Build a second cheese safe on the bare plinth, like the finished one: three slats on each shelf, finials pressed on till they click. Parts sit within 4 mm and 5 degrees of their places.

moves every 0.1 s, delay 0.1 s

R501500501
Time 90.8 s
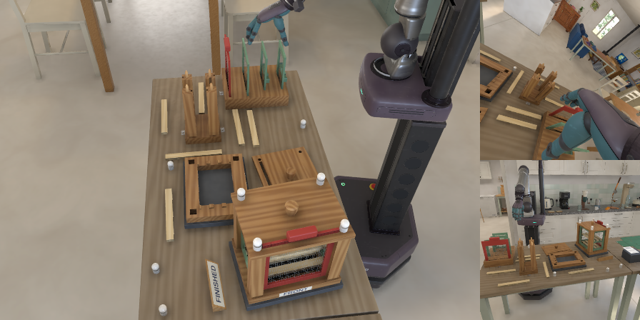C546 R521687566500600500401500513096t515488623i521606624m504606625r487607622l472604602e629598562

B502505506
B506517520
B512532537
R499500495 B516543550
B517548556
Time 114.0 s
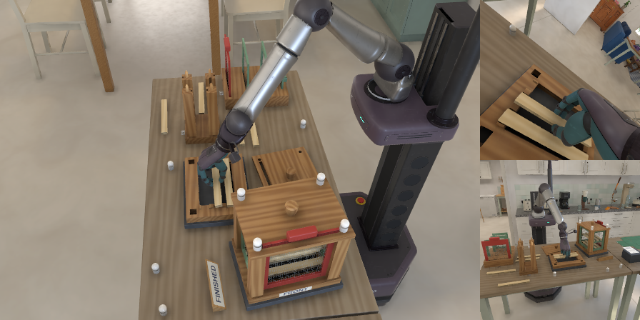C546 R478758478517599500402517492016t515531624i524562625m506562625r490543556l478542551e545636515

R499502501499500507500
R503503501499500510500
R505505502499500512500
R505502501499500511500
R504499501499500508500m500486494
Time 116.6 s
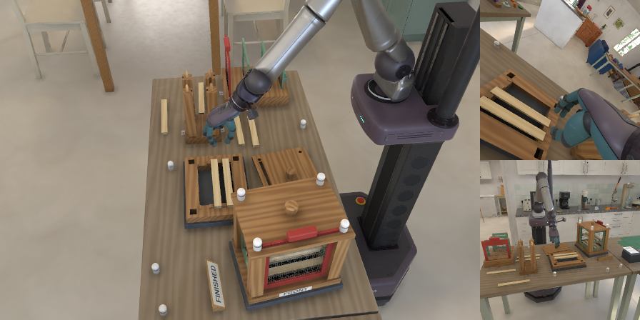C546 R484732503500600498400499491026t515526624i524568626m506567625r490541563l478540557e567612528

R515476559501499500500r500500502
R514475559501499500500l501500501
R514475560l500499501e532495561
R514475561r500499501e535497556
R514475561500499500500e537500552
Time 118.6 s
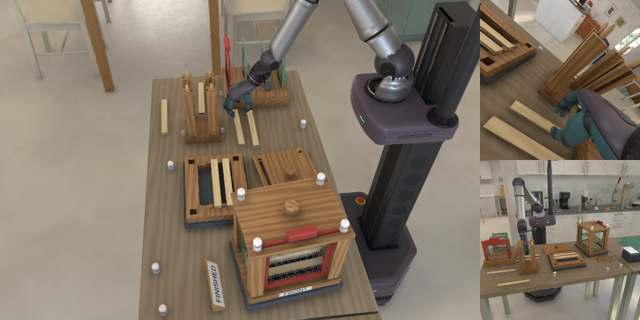C546 R497757559500600500401500487026t515526624i524568626m506567625r490540566l478539560e562626569

R501504500
hold
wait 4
R501499499
hold
hold
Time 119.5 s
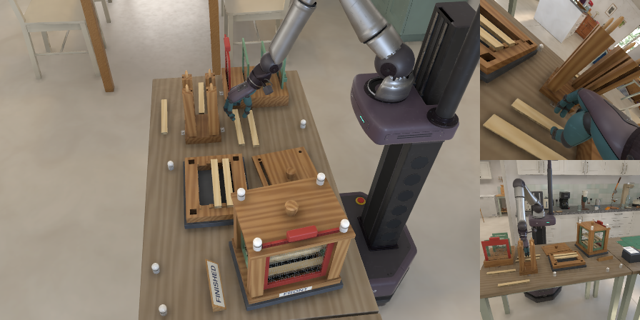C546 R497759558500600500401500487026t515526624i524568626m506567625r490540566l478539560e560627568

hold
R500509499t500497500i500503499m500503500
R499519498
R499526498i500502500
R500526499
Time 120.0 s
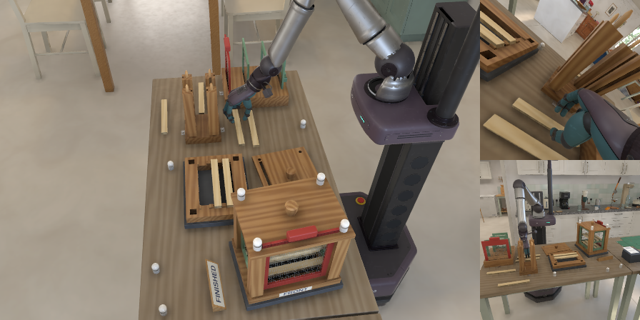C546 R497764558500600500401500487032t515524624i524570625m506570625r490540566l478539560e556631567

R501520499
R502513500
R501507500
hold
hold
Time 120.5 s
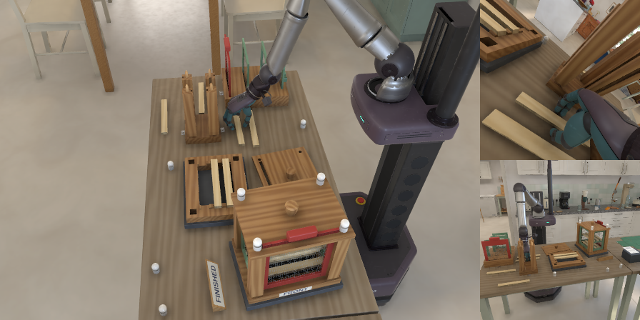C546 R497770558500600500401500487032t515523624i524570626m506570625r490540566l478539560e552635567

R501500500
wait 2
Rt500505500i500494500m500496500
hold
Rt500505500i500494499m500496500
Rt500504500i500494499m500496500
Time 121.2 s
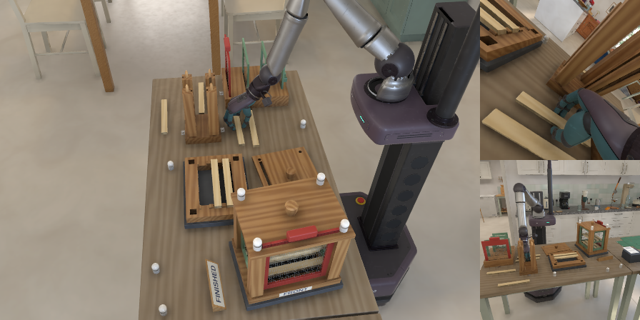C546 R497770558500600500401500487022t515528624i524565625m506566625r490540566l478539560e552636567

Rt500504500i500495500m500496500
Rt500499500i500501500m500496500
Rm500498500
Rt501514496i498493498m500495498r500500499l501500499
Rt503528490i498486496m500490495r500500497l501500497
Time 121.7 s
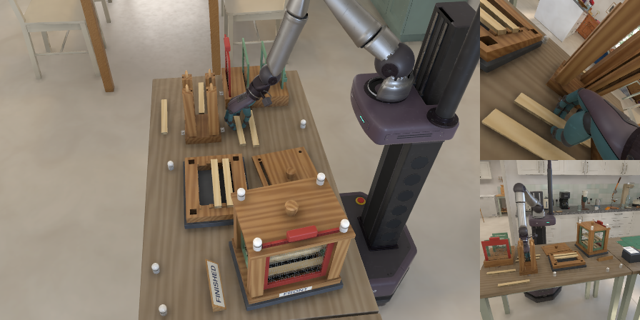C546 R497770558500600500401500487019t515529624i524563625m506563625r490540566l478539560e552635567

Rt504537484i497481493m499484492
R501494500t504534485r500500497l501500497
R501484500t504534485m499484492r500500497l501501497
R500469500t505534485
R500455499i497481493r500500497l500500498
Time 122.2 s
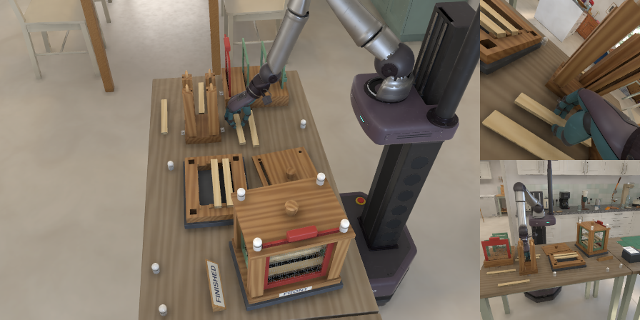C546 R497766558500600500401500487016t514531624i524562625m507562625r490540561l479540555e555632567

R500443497r500501497l500500498
R500436496500500499500
R499433493
R498432491r500501498l500501498
R496433487500500499500
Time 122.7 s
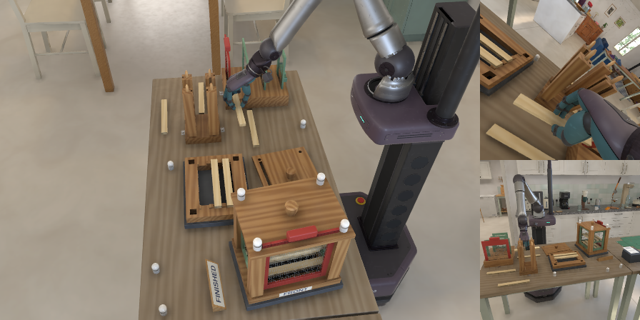C546 R496739556500600500401500487016t514531624i524561625m507562625r490541558l479540552e575617569

R495434483
R493436478500500498500r499501499l500501499
R492438472
R490443465500500498500
R488448458500501497500e507489480
